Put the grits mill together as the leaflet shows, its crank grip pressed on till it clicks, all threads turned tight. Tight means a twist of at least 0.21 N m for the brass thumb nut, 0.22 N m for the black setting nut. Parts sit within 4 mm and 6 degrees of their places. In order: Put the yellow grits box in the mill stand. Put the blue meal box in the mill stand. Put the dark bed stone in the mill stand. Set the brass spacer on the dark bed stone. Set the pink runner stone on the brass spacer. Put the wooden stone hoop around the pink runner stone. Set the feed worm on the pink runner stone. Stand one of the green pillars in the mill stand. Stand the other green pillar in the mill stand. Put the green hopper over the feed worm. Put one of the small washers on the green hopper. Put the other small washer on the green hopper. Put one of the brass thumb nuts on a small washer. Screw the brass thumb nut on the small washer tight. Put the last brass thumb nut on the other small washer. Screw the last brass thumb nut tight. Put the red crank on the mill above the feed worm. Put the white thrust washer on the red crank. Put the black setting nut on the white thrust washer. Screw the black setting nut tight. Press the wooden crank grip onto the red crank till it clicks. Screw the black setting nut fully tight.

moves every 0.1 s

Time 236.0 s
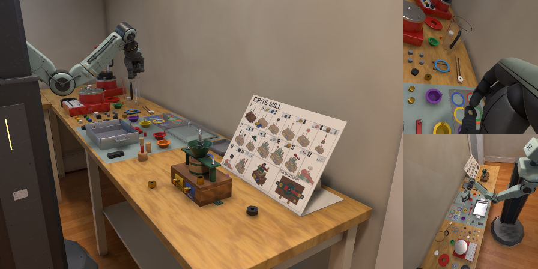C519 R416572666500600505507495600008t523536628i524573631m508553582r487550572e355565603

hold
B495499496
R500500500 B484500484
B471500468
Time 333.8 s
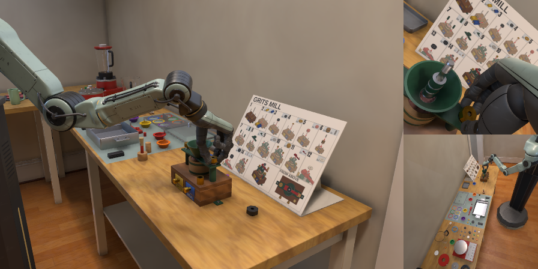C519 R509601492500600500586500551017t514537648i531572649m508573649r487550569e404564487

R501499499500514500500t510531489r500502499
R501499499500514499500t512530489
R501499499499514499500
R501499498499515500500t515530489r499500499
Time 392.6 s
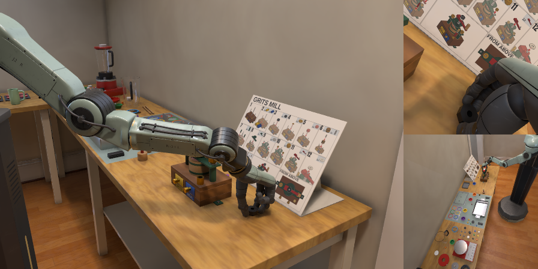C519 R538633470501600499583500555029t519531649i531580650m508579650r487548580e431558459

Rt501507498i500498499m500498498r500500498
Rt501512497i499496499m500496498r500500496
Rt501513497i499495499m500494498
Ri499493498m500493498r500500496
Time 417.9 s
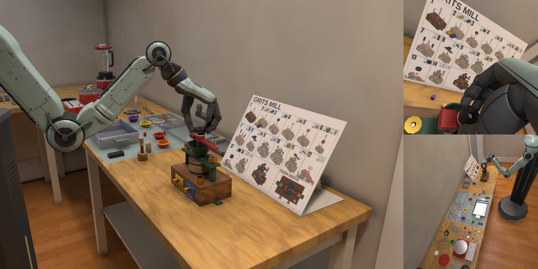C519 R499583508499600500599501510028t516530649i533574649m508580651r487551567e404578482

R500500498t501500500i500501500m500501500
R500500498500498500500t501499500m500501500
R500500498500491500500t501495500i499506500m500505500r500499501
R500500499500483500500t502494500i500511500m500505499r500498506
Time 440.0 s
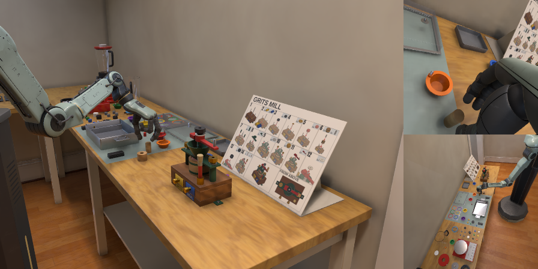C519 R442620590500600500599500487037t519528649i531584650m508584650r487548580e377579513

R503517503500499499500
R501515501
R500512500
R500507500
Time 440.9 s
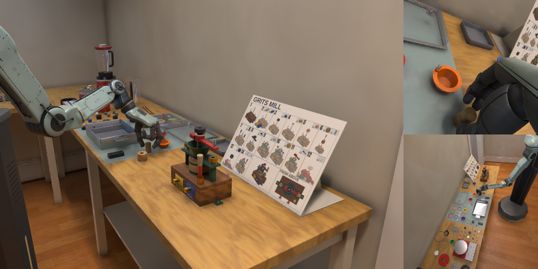C519 R443628591501600500599499488032t520531649i531582650m508582650r487548580e377579512

Rt500506500i500496500m500494500
Rt500505500i500496500m500494500
Rt500505500i500496500m500494500
Rt500505499i500496500m500494499
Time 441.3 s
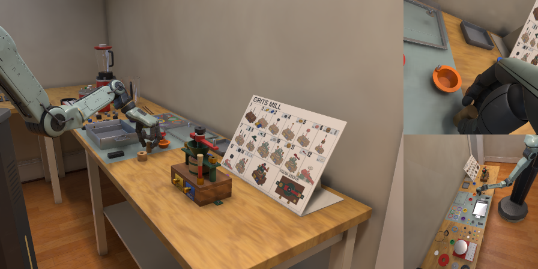C519 R443628591500600500599499488019t520537649i531577650m508575650r487548580e377579512

Rt500500499i500496500m500500499
Ri500496500
Ri500498500
Rt500506499m500496499r500500499
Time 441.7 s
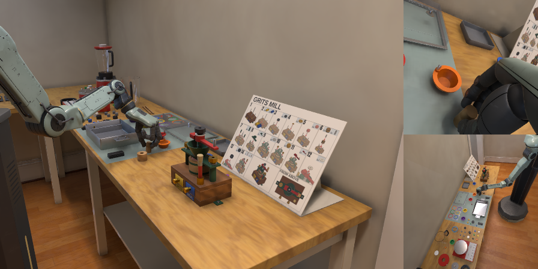C519 R443628591501600500599499488019t520536649i531574650m508575650r487548580e377579512

Rt501511498i499498499m500494499r500500497
Rt501509498m500496499r500500496
Rt500509498i499497499m500495499r500500496
Ri500496499m500495498r500500497
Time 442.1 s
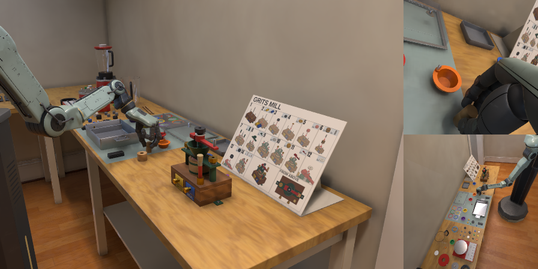C519 R443628591500600500599499488016t520539649i530574650m508573650r487548576e377579512

Rr500500497
Rt500509498r500501497
R500498499t500510497r500501497
R501489498m500495498r500501497
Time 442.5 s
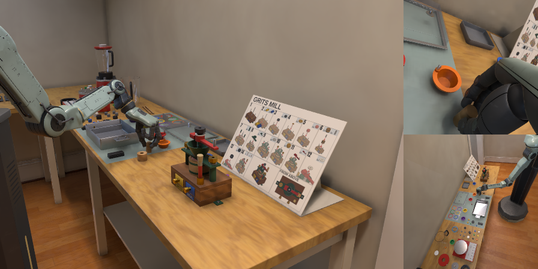C519 R443627590501600500599499488016t520539649i531574650m508573650r487549572e377579512

R503478496r500501497
R509469487500498500500t500510497r500501497
R515464477500496500500r500501498
R519463470500495501500t500511497i499495498m499494497r500502499
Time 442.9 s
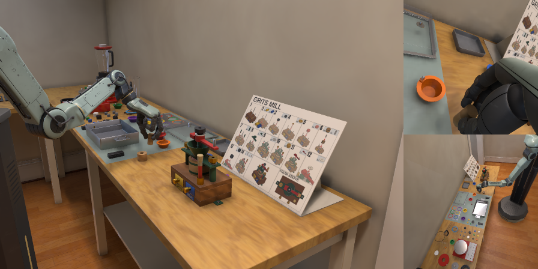C519 R447615585501600500600499491016t520539648i531574650m508573650r487550568e378580510

R521464468500494501500t500512497m499493497
R522465467500494500500
R522466467499494500500
R523468465499495500500
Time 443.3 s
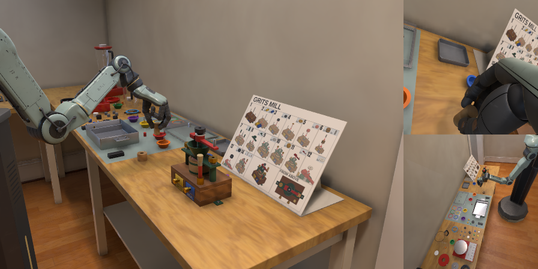C519 R457599571500600500600500500015t520539649i531573649m507573649r487552568e382581504

R524470464499495500500
R524473463500494500500
R525475462500494500500
R526477460499495500500
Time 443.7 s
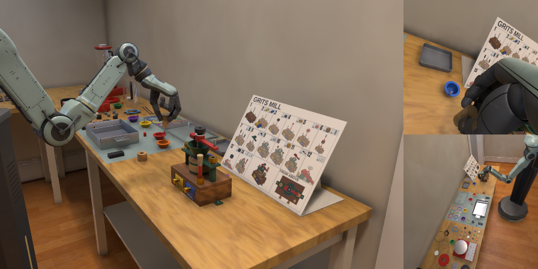C519 R468587554500600500600500509015t520539649i531573649m507573649r487552568e388581499

R526478460499495500500
R527479460500495500500
R527479459500495499500
R527479459499494500500
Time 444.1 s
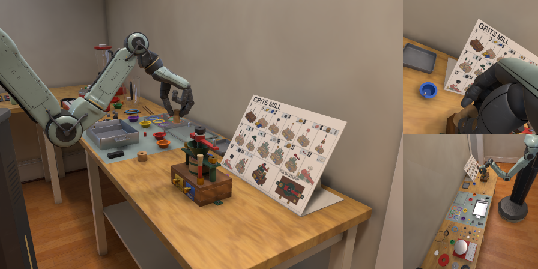C519 R479578537500600500599500517015t520539649i531573649m507573649r487552568e397579494

R527479459499494500500
R527482459500495500500
R527485458500495500500
R528488457500495499500
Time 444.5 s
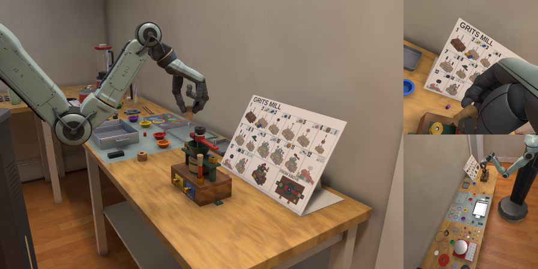C519 R492570519500600500597500526015t520539649i531573649m507573649r487552568e409575487

R528493457500495499500
R528499457500494500500
R527503458500495500500
R524504463500496499500
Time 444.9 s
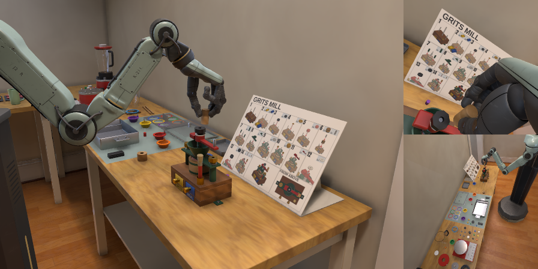C519 R504568500500600500594500534015t520539649i531573649m507573649r487552568e417571477

R520504469500496499500
R513507480
R507510489500499500500
R502508496
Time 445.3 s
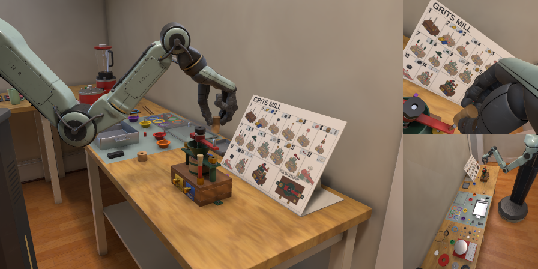C519 R511572490500600500593500538015t520539649i531573649m507573649r487552568e419570471

hold
hold
R500499500
hold
hold
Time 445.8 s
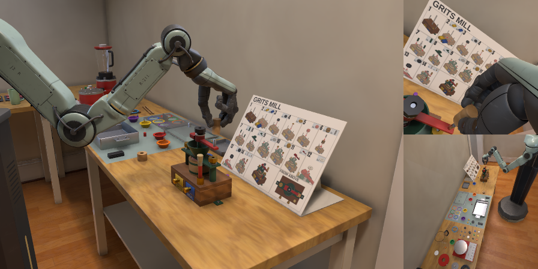C519 R511572490500600500593500538015t520539649i531573649m507573649r487552568e419570471

R499501499500500499500t499512496i499496499
R498503499501499498500
R496504498502499497500
R496504498502500497500
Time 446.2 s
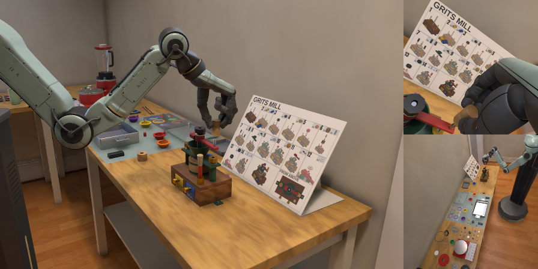C519 R510573490503600502592497539015t520539648i531574650m507573650r487552568e417571470

R497505498501500497500
R497505499501500497500
R498505499
R499505499
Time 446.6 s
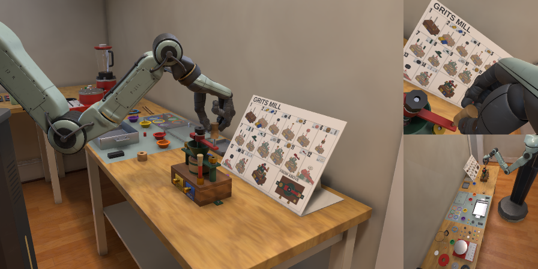C519 R509575489507600503592493538015t520539648i531574650m507573650r487552568e413574470

R500505500
R500505501
hold
hold
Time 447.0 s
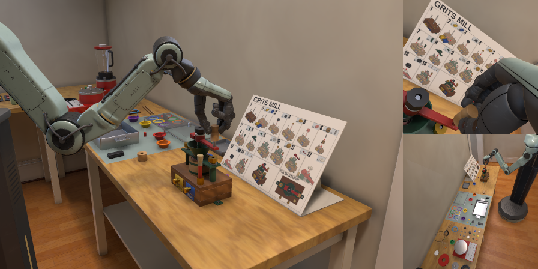C519 R509577489507600503592493538015t520539648i531574650m507573650r487552568e412575470

hold
hold
R499505499t499514496i499494498m500492496
R499510499t500522493i499490497m500488495
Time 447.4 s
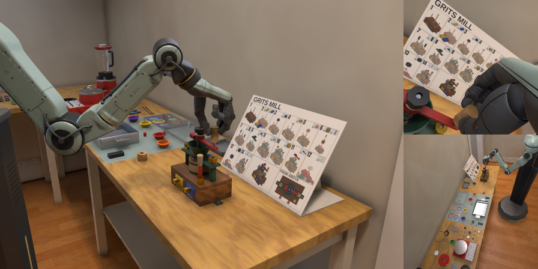C519 R509579489507600503592493538015t520539648i531573649m507573649r487552568e411575470

R500509500501500500500t500523492
R500505500t501524492i498490497m500487495
R500504500m500487494
R500503500
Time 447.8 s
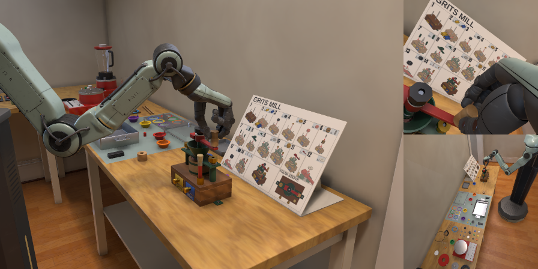C519 R509581489507600504592492538014t520540648i531573649m508573650r487552568e410576469

R500503500
R500503500
R500503500
R500504500
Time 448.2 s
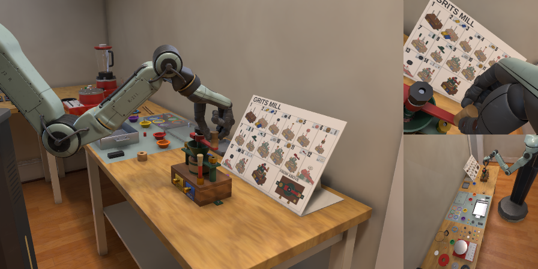C519 R509582489507600504592492538014t520540648i531573649m508573649r487552568e409576469

R500505500
R500506500
hold
R500506500
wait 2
R500503500
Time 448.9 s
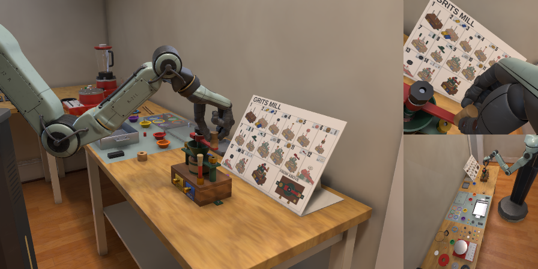C519 R509582489507600504592492538014t520540648i530573649m508573649r487552568e409577469

R500501500
R500499500
R500498500
R500496500
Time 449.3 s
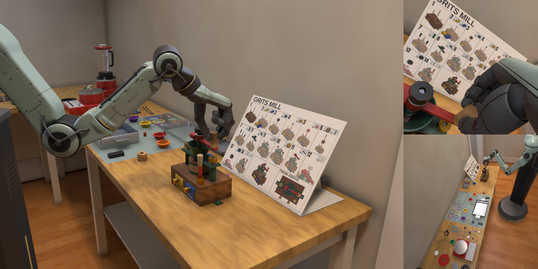C519 R509582489506600504592493538014t520540649i530573649m508573649r487552568e409576469

R500495500
hold
hold
R500498500
R500500500t501518494i499493498m499490496
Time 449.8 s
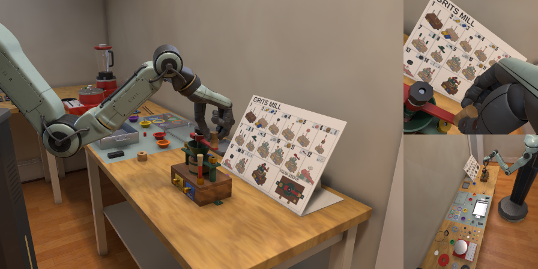C519 R509582489507600504592492538014t520539649i530573649m508572649r487552568e409576469

R500500500t500506498i500498499m500497499
Rt500499500i500501500m500501500
hold
Ri500501500m500501500
Rt500500499i500501500m500501500
Rt500498500i500503500m500503500
Rt500493500i500507500m500507500r500498503
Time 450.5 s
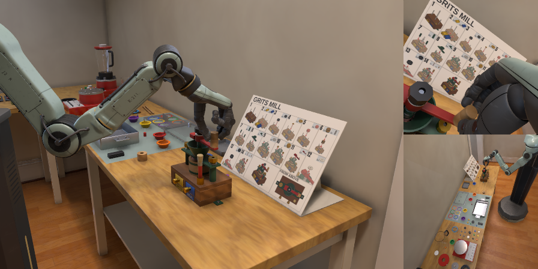C519 R509582489507600504592492538020t520536649i531575650m508575650r487552568e409576469

Rt500491500i500508500m500509500r500499506
Rt500494500m500506500r500499506
Rt500498500r500499507
hold
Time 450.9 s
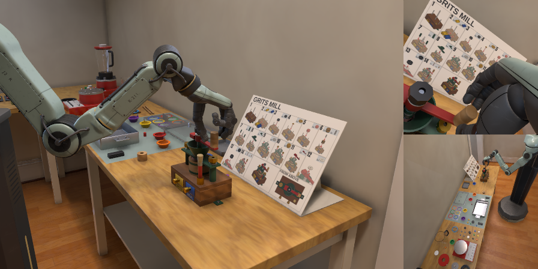C519 R509582489507600504592492538036t520528649i531583650m508583650r487550575e409576469

Rr500498504
hold
R500498500r500499502
R499488500r500500501
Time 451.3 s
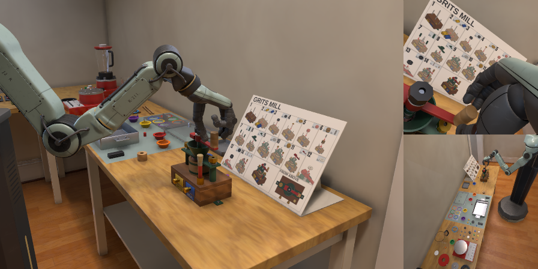C519 R509582489507600504592492538036t520529649i531583650m508583650r487548579e409576469

R497477499
R487473492500500499500
R474475484501500497500
R463480477501500496500
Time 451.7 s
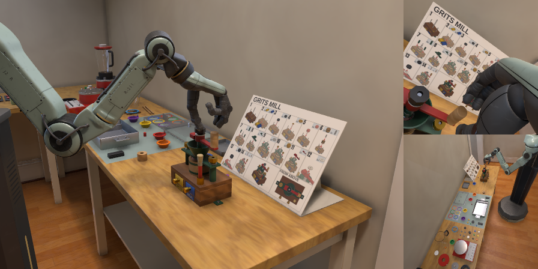C519 R504572486509599505592490538036t520529649i531583650m508583650r487548580e410576468

R456485472501500496500
R454488471502500497500
R456489473502500497500
R461491476501499497500
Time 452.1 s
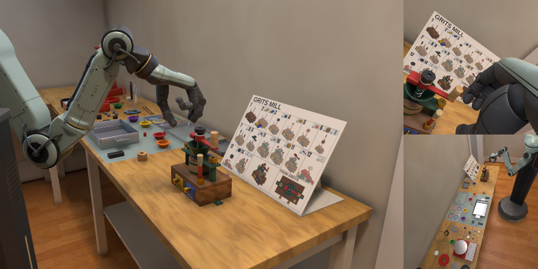C519 R485565474516598507591482538036t520529649i531583650m508583650r487548580e398582462

R467493479501499498500
R475494484501500499500
R483496489
R491499494
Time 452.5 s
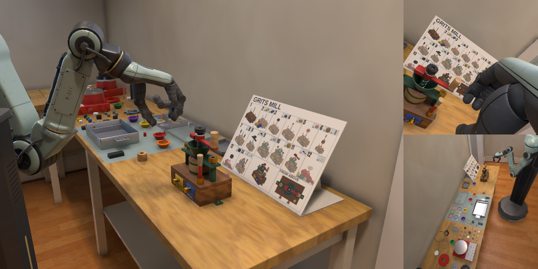C519 R474562467520598508590479538036t520529649i531583650m508583650r487548580e392584459

hold
R500500500
R500500500500500500500
hold
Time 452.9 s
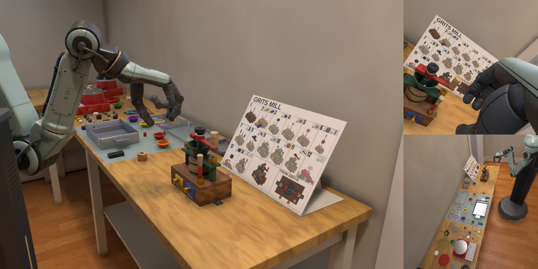C519 R473562466519598508590479538036t520529649i531583650m508583650r487548580e392584458

R501500501t500498500i500502500m500502500
R510501505499500502500
R522504510498500503500
R534506516498500505500
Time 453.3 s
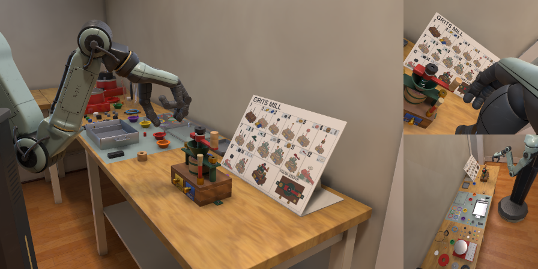C519 R480564469516599507591483538039t520527649i531585650m508585650r487548580e395583459

R542507520497500506500
R545508522497500507500
R544508522497501506500
R540507519497501505500
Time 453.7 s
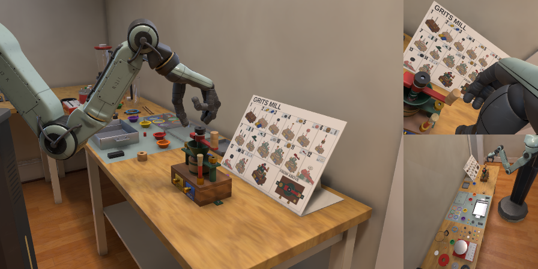C519 R498567478505600502592495538039t520527649i531585650m508585650r487548580e410576464

R533506516498500504500
R525504512499500503500
R518503508499500502500
R509501503
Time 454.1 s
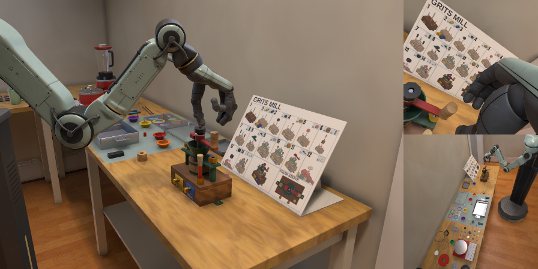C519 R508569483499600500592501539039t520527649i531585650m508585650r487548580e419570467

hold
R499500500
hold
hold
hold
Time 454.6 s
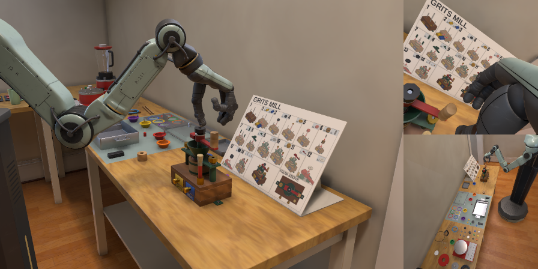C519 R508569483500600500592500538039t520527649i531585650m508585650r487548580e419570468

R503507506
R506514511
R507518513
R508518511
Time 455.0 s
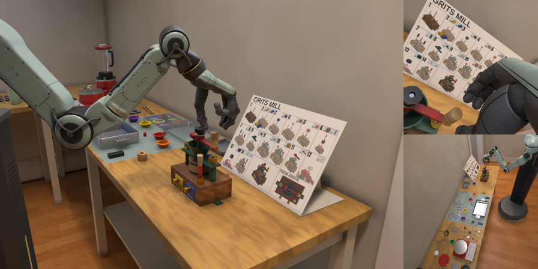C519 R510574487500600500592500539039t520527649i531585650m508585650r487548580e418571469

R505518508
R502517504
R500516501
R500513500
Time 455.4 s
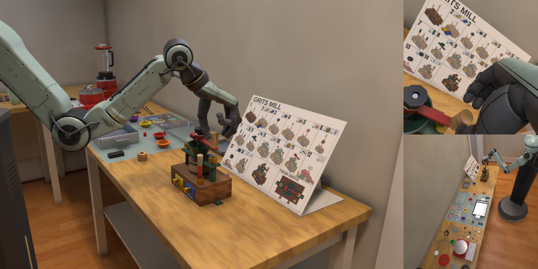C519 R512582489500600500592500538039t520527649i531585650m508585650r487548580e415573471

R500507500
R500502500
hold
R500500500
hold
R501500501
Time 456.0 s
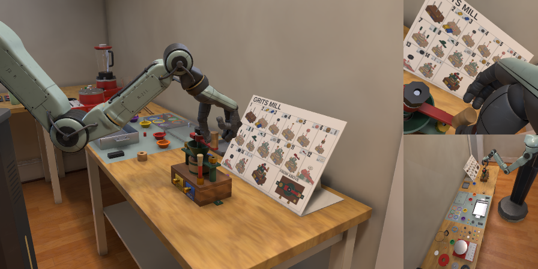C519 R512584489500600500592500538040t520527649i531585650m508585650r487548580e414573470

R503500502
R504500502
R504499502
hold
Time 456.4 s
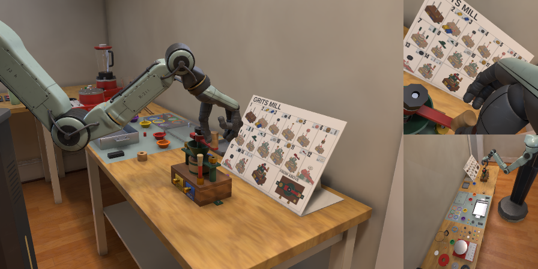C519 R513584490500600500592500538043t519523649i531585650m508585650r487548580e415572471

R502500501t500504499
Rt500505499
Rt500507499
R500500500t500506499i500501500m500501500
R498500499t501507499
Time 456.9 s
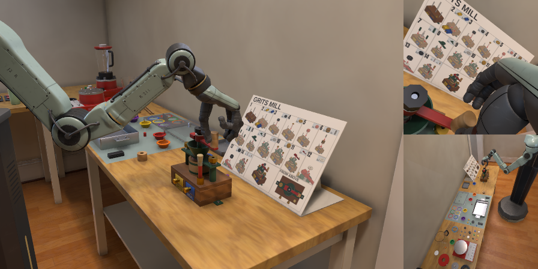C519 R513584490500600500592500538043t519523649i531585650m508586650r487548580e415573471

R496498497
R497488498i500501500
R497477501500501500500t500504500
R491476513500506500500
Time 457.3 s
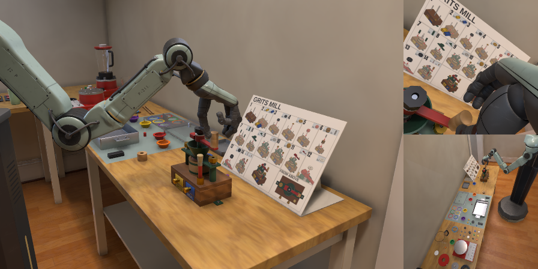C519 R512579489500600500593500538039t520528648i531587650m508586650r487548580e416572471

R484482525500511500500t500501500
R479492533500514500500t500497500
R478498533500515500500t500496500
R481503527499513500500
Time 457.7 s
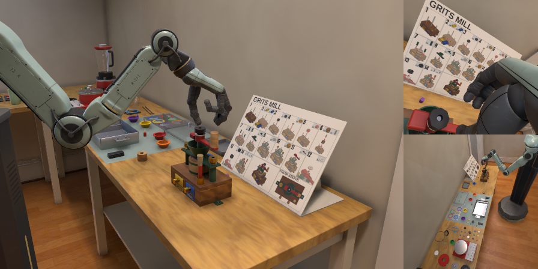C519 R503574502501600500598499519040t520527648i531587650m508586650r487548580e412574479

R486506520500509500500
R492512512500505501500
R497515505
R499516502500500500500
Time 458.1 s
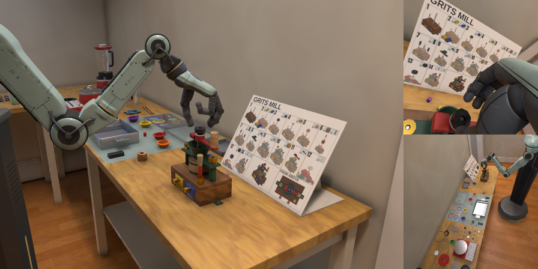C519 R499579508500600500600500510042t520526648i531587650m508586650r487548580e407577482

R500515500
R500509500
hold
hold
